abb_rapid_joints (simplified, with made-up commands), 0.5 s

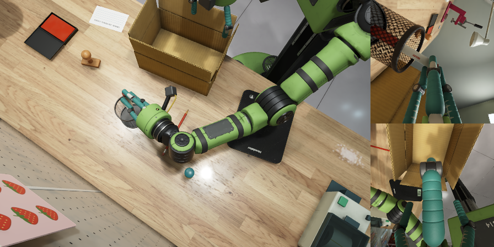R joints 116 6 -88 85 -64 96 -99, 410 52 280, 0 0 -100, 0 -100 0, 102. L joints 53 17 -10 48 89 -73 70, 691 130 141, 42 -87 -26, 79 21 58, 20. Torso joints 782. Camera 633 440 897, -9 -23 -97, -95 32 1
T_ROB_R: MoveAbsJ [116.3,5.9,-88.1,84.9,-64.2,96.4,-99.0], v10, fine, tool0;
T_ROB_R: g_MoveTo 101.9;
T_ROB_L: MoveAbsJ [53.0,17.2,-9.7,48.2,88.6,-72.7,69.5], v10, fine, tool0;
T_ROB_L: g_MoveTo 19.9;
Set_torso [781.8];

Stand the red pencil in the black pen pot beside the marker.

T_ROB_L: MoveAbsJ [52.9,17.0,-9.6,47.2,88.6,-72.6,68.5], v20, fine, tool0;
T_ROB_L: g_MoveTo 33.0;
